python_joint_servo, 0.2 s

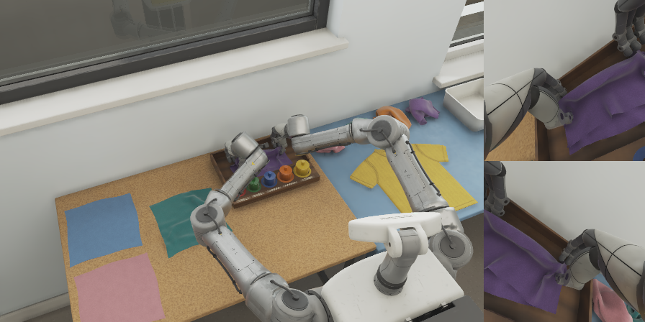R joints 104 31 -123 73 81 -34 77, 847 -98 42, 0 0 -100, 100 1 0, 28, tips 15 29 134, 25 73 135, 6 73 135, -11 73 131. L joints 76 31 -69 72 50 -68 62, 838 85 41, 0 -1 -100, -100 -1 0, 28, tips 15 -28 134, 25 -73 136, 7 -73 135, -11 -73 131. Torso joints 562. Base. Camera -297 502 1338, 64 -24 -73, -37 -93 -2
right.servo_j([1.818, 0.549, -2.153, 1.275, 1.406, -0.596, 1.352])
right.gripper.move(0.028)
right.move_thumb(0.015, 0.029, 0.134)
right.move_index(0.025, 0.073, 0.135)
right.move_middle(0.006, 0.073, 0.135)
right.move_ring(-0.011, 0.073, 0.131)
left.servo_j([1.329, 0.548, -1.200, 1.259, 0.866, -1.182, 1.077])
left.gripper.move(0.028)
left.move_thumb(0.015, -0.028, 0.134)
left.move_index(0.025, -0.073, 0.136)
left.move_middle(0.007, -0.073, 0.135)
left.move_ring(-0.011, -0.073, 0.131)
torso.move(0.562)
base.move(0.000, 0.000, 0.000)

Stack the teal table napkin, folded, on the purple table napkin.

right.servo_j([1.811, 0.540, -2.145, 1.248, 1.425, -0.599, 1.324])
right.move_index(0.025, 0.074, 0.135)
right.move_middle(0.006, 0.074, 0.136)
right.move_ring(-0.011, 0.072, 0.132)
left.servo_j([1.334, 0.535, -1.200, 1.227, 0.870, -1.171, 1.061])
left.move_index(0.024, -0.073, 0.136)
left.move_ring(-0.011, -0.073, 0.132)
